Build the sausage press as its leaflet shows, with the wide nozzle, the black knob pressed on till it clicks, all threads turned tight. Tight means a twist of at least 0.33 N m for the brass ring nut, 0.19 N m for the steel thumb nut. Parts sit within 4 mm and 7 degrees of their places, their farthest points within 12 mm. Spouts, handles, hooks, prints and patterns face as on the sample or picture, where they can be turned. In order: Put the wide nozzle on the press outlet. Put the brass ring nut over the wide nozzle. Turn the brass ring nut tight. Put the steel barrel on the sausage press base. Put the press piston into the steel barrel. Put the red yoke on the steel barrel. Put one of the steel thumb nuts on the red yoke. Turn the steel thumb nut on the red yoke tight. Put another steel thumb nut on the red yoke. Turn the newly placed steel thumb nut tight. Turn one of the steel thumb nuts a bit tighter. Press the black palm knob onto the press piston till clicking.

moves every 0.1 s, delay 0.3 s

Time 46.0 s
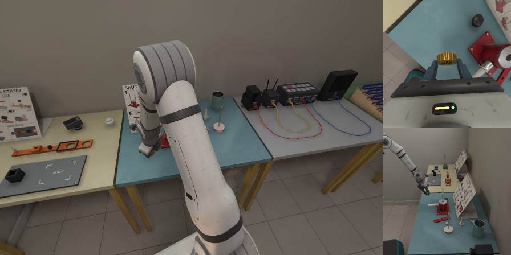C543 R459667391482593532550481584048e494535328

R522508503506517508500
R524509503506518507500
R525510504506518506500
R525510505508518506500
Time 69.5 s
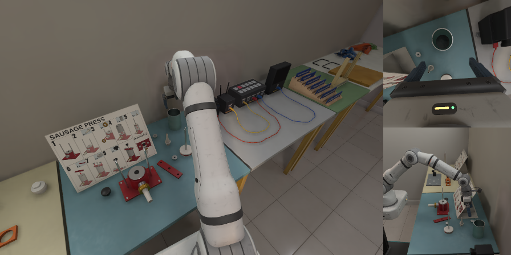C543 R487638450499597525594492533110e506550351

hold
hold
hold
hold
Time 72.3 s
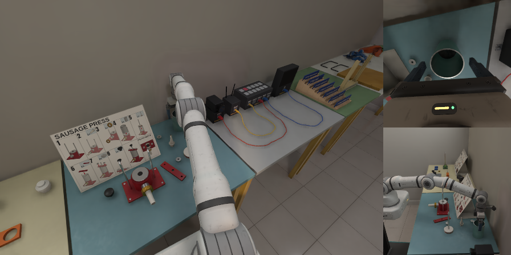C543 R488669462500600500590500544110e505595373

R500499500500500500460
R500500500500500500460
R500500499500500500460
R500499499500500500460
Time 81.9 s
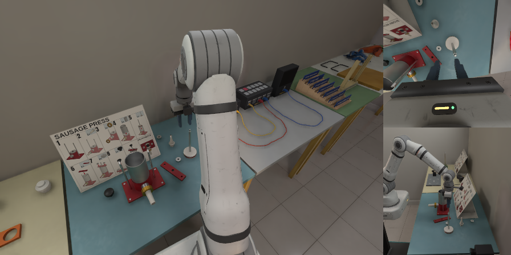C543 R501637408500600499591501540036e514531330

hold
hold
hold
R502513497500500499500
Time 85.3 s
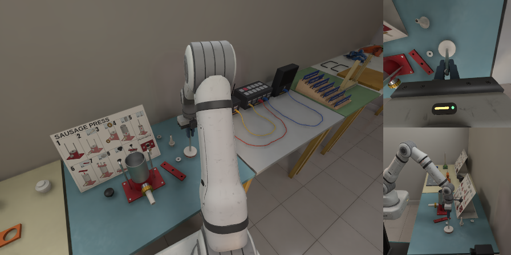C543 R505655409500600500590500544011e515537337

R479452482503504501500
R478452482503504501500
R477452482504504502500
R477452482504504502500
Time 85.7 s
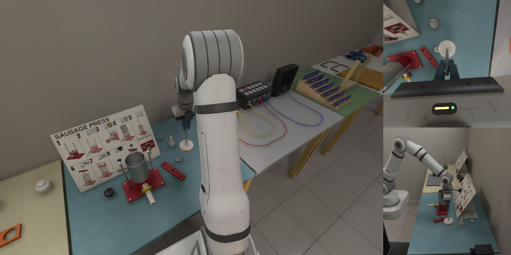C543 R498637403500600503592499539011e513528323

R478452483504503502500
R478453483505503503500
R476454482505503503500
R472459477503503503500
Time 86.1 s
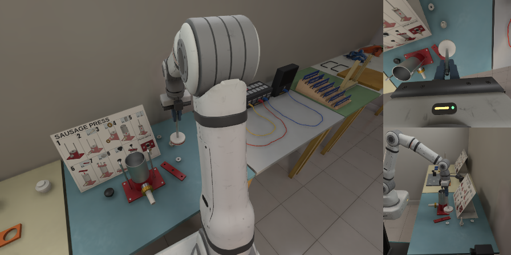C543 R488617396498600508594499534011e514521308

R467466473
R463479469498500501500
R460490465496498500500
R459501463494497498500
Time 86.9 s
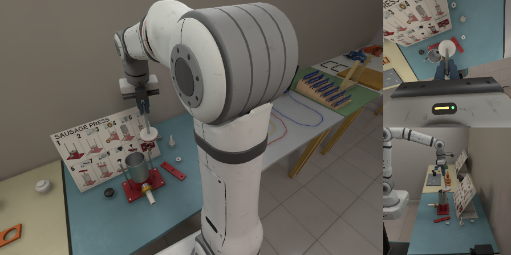C543 R461596372496600507595501532011e512518293

R492517492
R500511499
R501504500
hold
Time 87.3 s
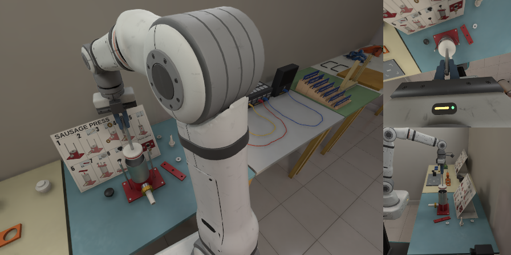C543 R449602362501600499593500536011e507519295

hold
R501505501500499499500
R500511501
R500509500
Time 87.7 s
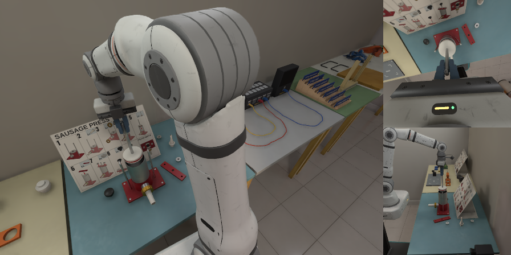C543 R449605362500600499593500536011e507519296

R500503500
hold
hold
hold
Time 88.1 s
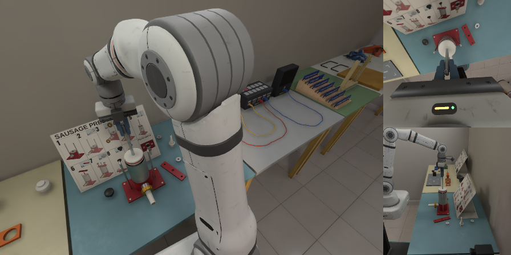C543 R449608362501600499593499536011e506519297

hold
R501500499
R500502500
R500504500
R500505500
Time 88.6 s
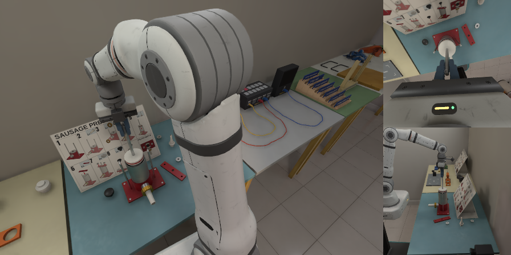C543 R449608362501600499593499536011e506520297

R500505500
R500504500
R501505499
R501506499
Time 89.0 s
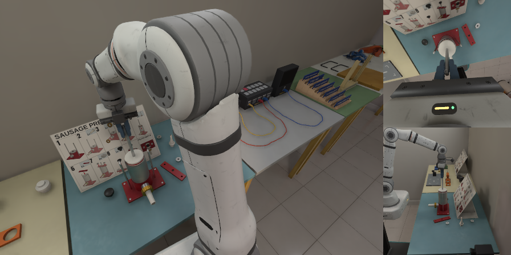C543 R449610362501600499593499536011e505520298

R501507500
R500508500
R500507500
hold
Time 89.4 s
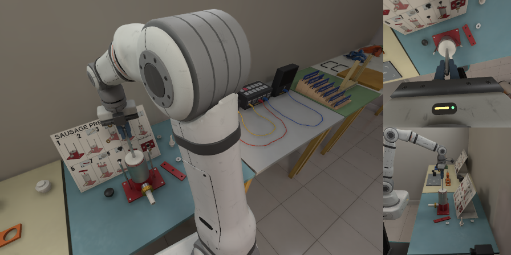C543 R449612362501600500593500536011e505520298

hold
hold
R501511500
R501521499
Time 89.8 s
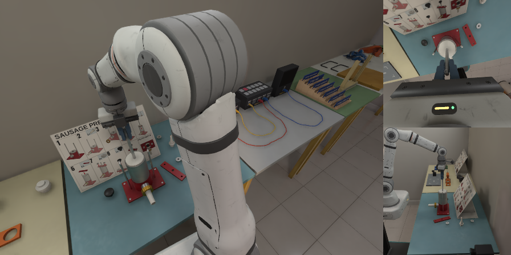C543 R449613362501600500593499536011e505520298

R501530500
R501535500
R501536500
R501534500
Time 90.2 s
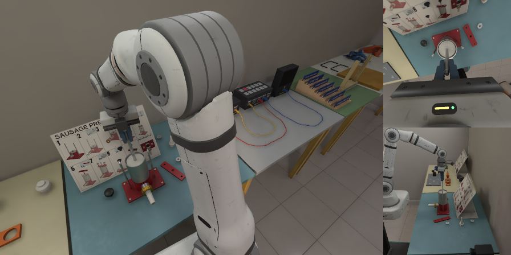C543 R449620362501600500593500537011e503521300

R501527500
R501519499
R501510499
hold
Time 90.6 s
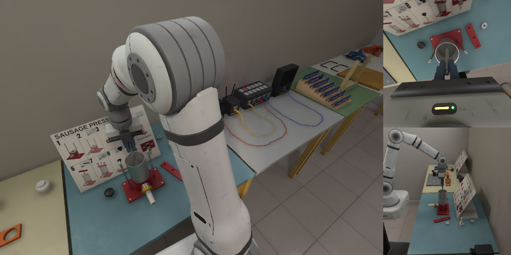C543 R449632362501600499593500537011e499523305

hold
R501503500
R501504500
R501506500
R501507499
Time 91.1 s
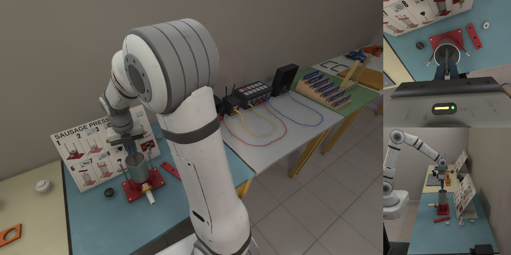C543 R449634362501600499593500537011e499523305

R501507499
R501507499
R501507500
hold
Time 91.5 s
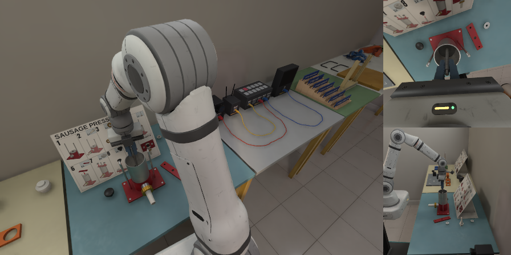C543 R449636362501600500593500537011e498524306

R501506500
hold
hold
R501505500500501499525
R501503500
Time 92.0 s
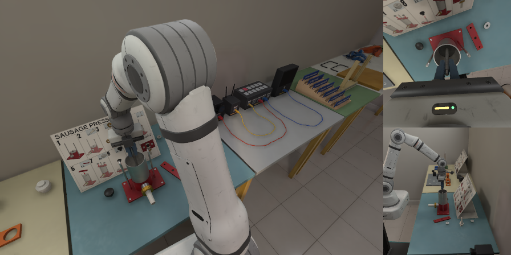C543 R449636362500600500593500537011e498524306

R500501500500500500500
R500496500
hold
hold
hold
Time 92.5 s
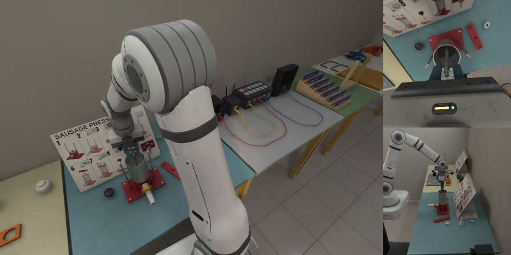C543 R449636362500600500593500536035e498523306

hold
hold
hold
hold
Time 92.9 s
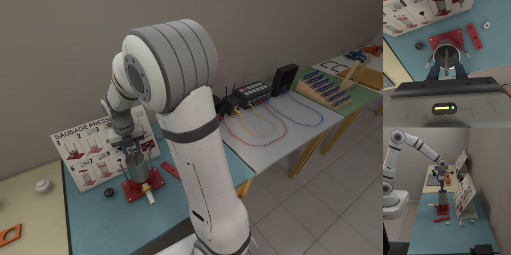C543 R449636362500600500593500536036e498523306

R500489499
R500477499500499500522
R499463500502498502500
R501456503504497504500
R512462513507496505500
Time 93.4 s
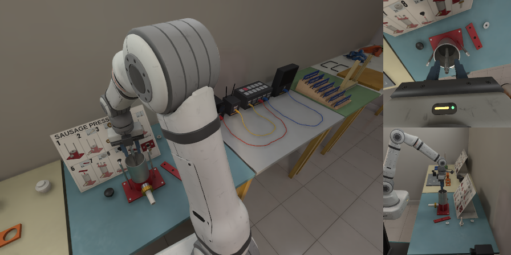C543 R449631362500600500593500537036e500522304

R525476524508496505500
R535489534508498504500
R539498537507500503500
R540508536506499501500
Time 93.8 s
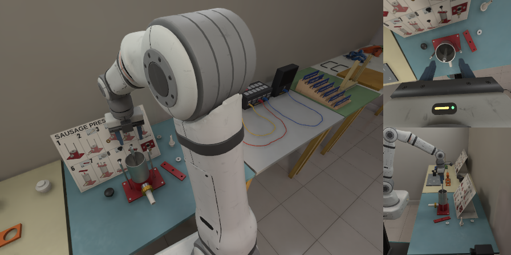C543 R454617367494599508591502542058e509519296

R538518533505497499500
R530533526502493497500
R521545517499490495500
R511553508497488495500
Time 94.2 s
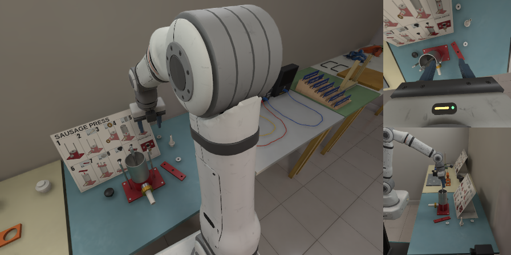C543 R470619382491598517590501544058e512519299

R505555501496487495500
R501555498495487495500
R500555498495487496500
R500555498495487497500
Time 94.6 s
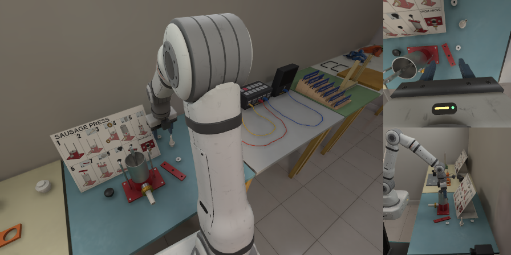C543 R476640386495599512581497558058e508524313

R501553498495488497500
R501544498496490497500
R501533499497492498500
R501521500499495499500
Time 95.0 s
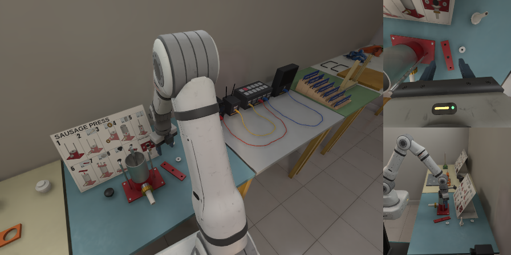C543 R476663385499600503569498573058e501533329

R501514500499497500500
R500507499
R500502500500499500500
hold
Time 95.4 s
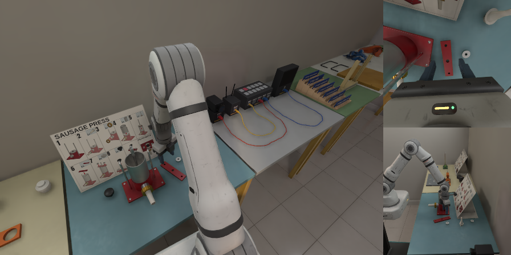C543 R477673385500600500562500578058e498540336

hold
R500510500
R499521500
R499531500
R499535501
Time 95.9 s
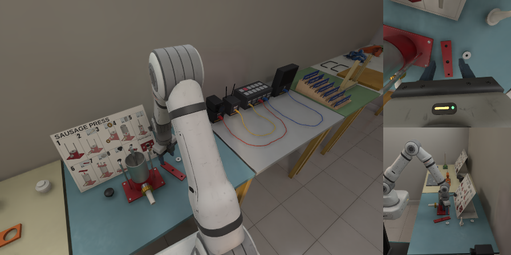C543 R477674385500600500561500579058e497541337

R500530500
R500520500
R500509500
hold
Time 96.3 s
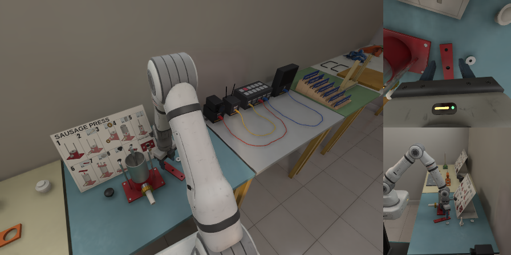C543 R476687385501600500561500579058e494549345

R500500500
R500500500500500500460
R500500500500500500460
R500500500500500500460
R500500500500500500460
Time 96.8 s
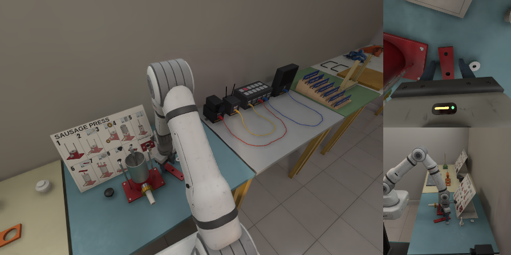C543 R476691385500600500561500579058e493551346

R500500500500500500460
R500499500500500500465
hold
hold
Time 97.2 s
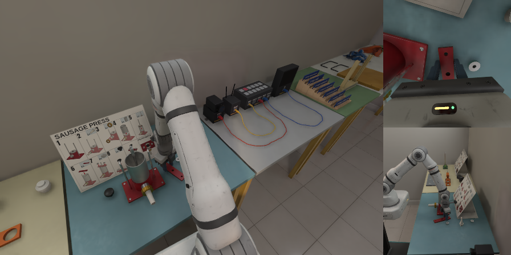C543 R476691386501600500561500579033e493551346

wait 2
R500487500
R500472500500499500500
R500456500502495501500
R500446500503492501500
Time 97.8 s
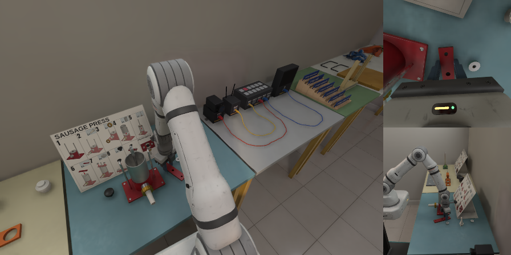C543 R476690385500600500562500579033e493550345

R500441501504490501500
R500440501505489501500
R500441501505489502500
R499441501505489502500
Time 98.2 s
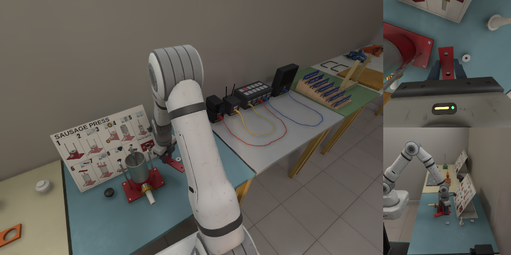C543 R476669386499600504553497585033e499536332

R499441502506489501500
R499441502507489501500
R499441502508489501500
R498442501507488501500
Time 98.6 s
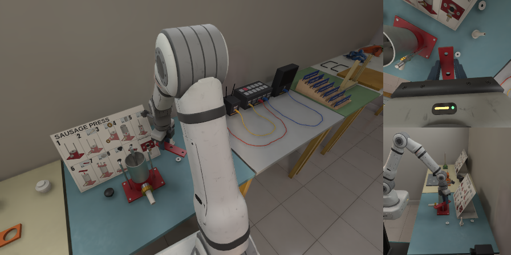C543 R476644386495599512539491592033e507525315

R494445496506486500500
R488451489505484499500
R482467480502482498500
R477485472498481496500
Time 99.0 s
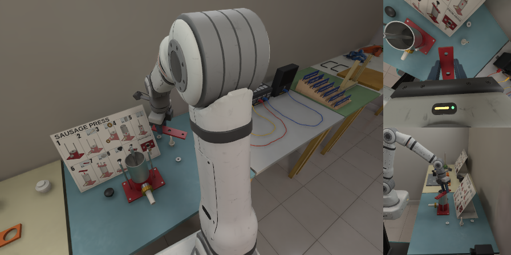C543 R475620386491597521522481596033e513519299

R473500468495481495500
R472507467494481495500
R473509466494481495500
R473509466494481495500
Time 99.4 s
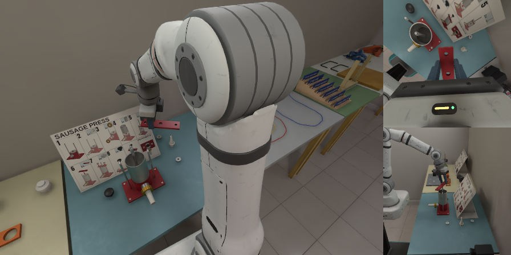C543 R466611375491598518495482598033e514517292

R474509467494482495500
R475509468494482495500
R479508473495484495500
R483505478496488496500
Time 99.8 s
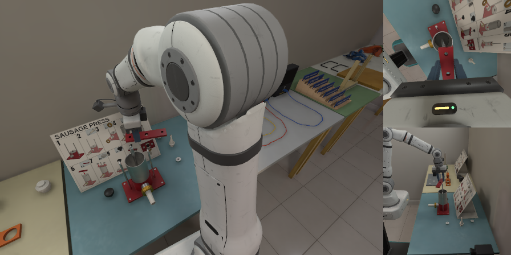C543 R454615362495600507467492594033e510518293

R489503486497492498500
R493502491498495499500
hold
hold
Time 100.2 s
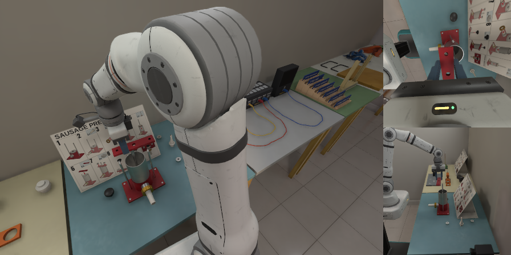C543 R447618352500600501450500586033e506519294

hold
R495502509501500500500
R490504517
R489508518
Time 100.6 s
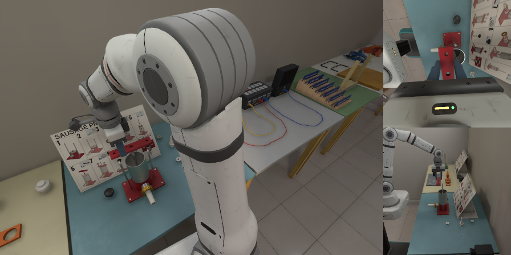C543 R446618351500600500448500586033e506519294

R492509513
R497506506501499500500
R499502502
R500500500500500500500
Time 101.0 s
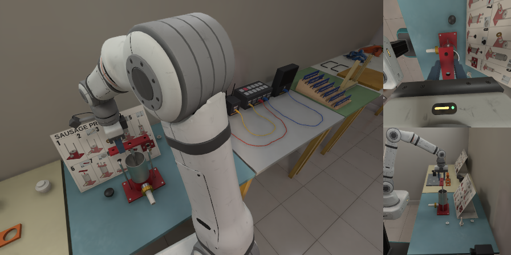C543 R442621357500600500448500585033e501521299

hold
hold
R501501500
R501503500
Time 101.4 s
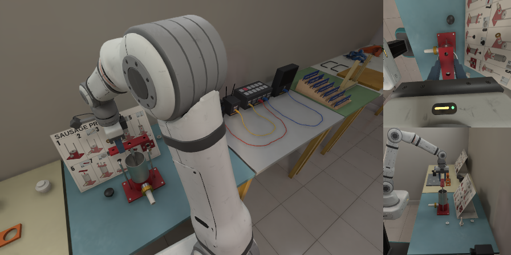C543 R442622358500600501448500585033e500521300

R500505500
R500505500
R500504499
R500504499
R500504500
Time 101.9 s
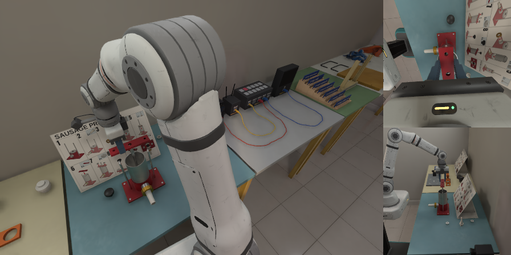C543 R442624358500600501448500585033e499522301

R500505500
R500505500
R501506500
R500499500
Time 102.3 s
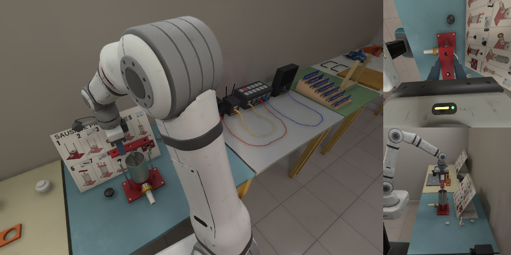C543 R442625358500600501448500585033e499522301

hold
hold
hold
hold
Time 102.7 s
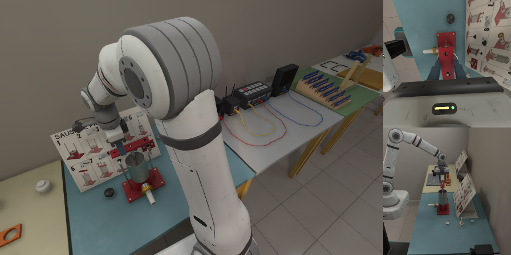C543 R442625358500600501448500585033e499522301

hold
R501502499
R501503499
hold
R500504500
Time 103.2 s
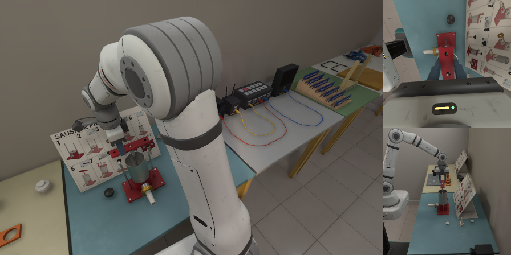C543 R442625358500600501448500585033e499522301

hold
hold
hold
R501505499
R501507499
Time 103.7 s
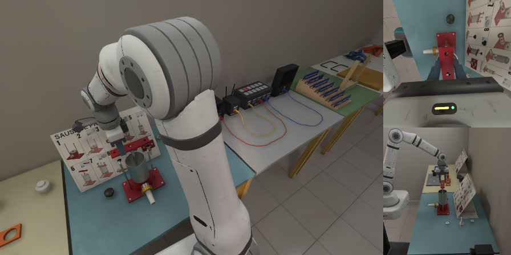C543 R442626358501600501448499585033e499522301

R501509499
R501510500
hold
R500500501500500500500
R500499500
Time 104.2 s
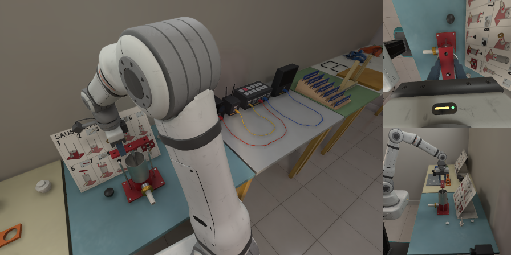C543 R441626359501600502448499585033e498522302

R500497500500500500500
hold
hold
hold
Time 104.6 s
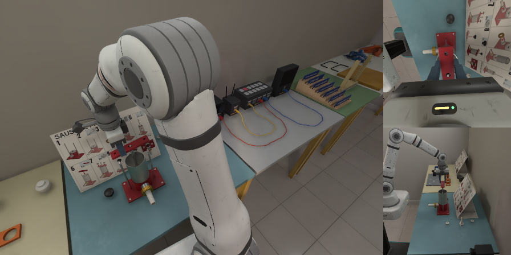C543 R442626358501600501448499585033e498522301

R500500500500500501500
R501502500499500501500
R501503500
R500502499
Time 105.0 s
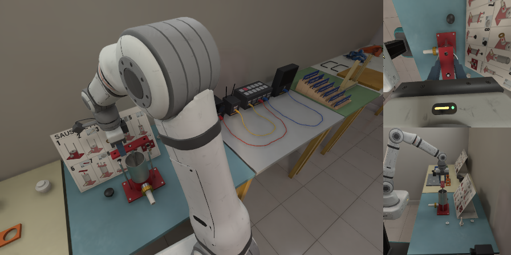C543 R442626358500600501448499585033e499522301

hold
hold
hold
hold
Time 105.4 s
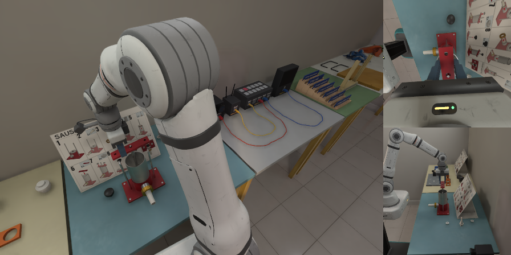C543 R442627358500600500448500585033e498522302

hold
R500499500
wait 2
R501508500
R501517500
R501520500
R500516500
